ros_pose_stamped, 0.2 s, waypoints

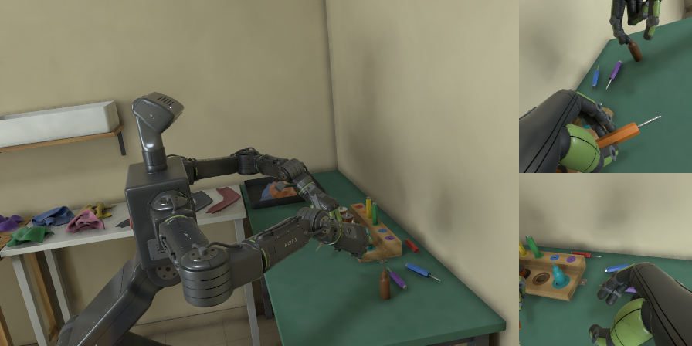R 472 -284 122, 13 62 -77, 98 -20 0, 35, tips 15 22 124, 24 72 126, 6 71 125, -10 40 66, -22 39 60. L 487 -99 83, 1 -15 -99, -63 77 -13, 13, tips 15 -32 124, 23 -60 125, 6 -61 125, -10 -42 56, -22 -42 51. Base. Camera 55 -1254 663, 20 94 -29, 96 -24 -12
right_pose: {position: {x: 0.4723, y: -0.2839, z: 0.1221}, orientation: {x: -0.729, y: -0.595, z: -0.261, w: 0.214}}
right_gripper: {position: 0.0346}
right_thumb: {thumb_x: 0.0149, thumb_y: 0.0218, thumb_z: 0.1241}
right_index: {index_x: 0.0239, index_y: 0.0715, index_z: 0.1257}
right_middle: {middle_x: 0.0061, middle_y: 0.0712, middle_z: 0.1252}
right_ring: {ring_x: -0.0100, ring_y: 0.0405, ring_z: 0.0660}
right_little: {little_x: -0.0216, little_y: 0.0393, little_z: 0.0595}
left_pose: {position: {x: 0.4865, y: -0.0994, z: 0.0832}, orientation: {x: 0.331, y: -0.940, z: 0.075, w: 0.020}}
left_gripper: {position: 0.0133}
left_thumb: {thumb_x: 0.0150, thumb_y: -0.0324, thumb_z: 0.1240}
left_index: {index_x: 0.0235, index_y: -0.0604, index_z: 0.1251}
left_middle: {middle_x: 0.0058, middle_y: -0.0610, middle_z: 0.1248}
left_ring: {ring_x: -0.0098, ring_y: -0.0424, ring_z: 0.0558}
left_little: {little_x: -0.0218, little_y: -0.0418, little_z: 0.0508}
base: {forward: 0.0000, left: 0.0000, turn_left: 0.000}

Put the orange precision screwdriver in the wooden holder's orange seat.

right_pose: {position: {x: 0.4724, y: -0.2840, z: 0.1219}, orientation: {x: -0.729, y: -0.595, z: -0.261, w: 0.214}}
right_gripper: {position: 0.0350}
right_thumb: {thumb_x: 0.0148, thumb_y: 0.0218, thumb_z: 0.1240}
right_index: {index_x: 0.0240, index_y: 0.0722, index_z: 0.1257}
right_middle: {middle_x: 0.0060, middle_y: 0.0718, middle_z: 0.1252}
right_little: {little_x: -0.0209, little_y: 0.0393, little_z: 0.0589}
left_pose: {position: {x: 0.4994, y: -0.0816, z: 0.1101}, orientation: {x: 0.288, y: -0.953, z: 0.079, w: -0.046}}
left_gripper: {position: 0.0000}
left_thumb: {thumb_x: 0.0153, thumb_y: -0.0408, thumb_z: 0.1215}
left_index: {index_x: 0.0230, index_y: -0.0566, index_z: 0.1238}
left_middle: {middle_x: 0.0056, middle_y: -0.0567, middle_z: 0.1229}
left_ring: {ring_x: -0.0101, ring_y: -0.0436, ring_z: 0.0553}
left_little: {little_x: -0.0214, little_y: -0.0418, little_z: 0.0507}
base: {forward: 0.0001, left: 0.0002, turn_left: 0.000}
